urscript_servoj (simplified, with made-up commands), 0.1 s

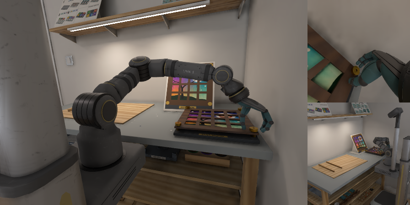R joints 4 63 -82 96 67 43 -6, 296 -469 49, 0 0 -100, -4 -100 0, 42, tips 12 10 104, 18 65 105, 4 65 105. Torso joints 438. Base. Camera -296 -329 273, 91 36 -22, 35 -93 -6
servoj([0.0777, 1.1002, -1.4356, 1.6756, 1.1741, 0.7572, -0.1026])
rq_move(121)
set_thumb([0.012, 0.010, 0.104])
set_index([0.018, 0.065, 0.105])
set_middle([0.004, 0.065, 0.105])
set_torso([0.438])
set_base([0.000, 0.000, 0.0000])

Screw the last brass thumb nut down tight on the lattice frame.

rq_move(134)
set_thumb([0.013, 0.014, 0.104])
set_index([0.018, 0.066, 0.105])
set_middle([0.004, 0.064, 0.105])
set_base([0.000, 0.000, 0.0003])
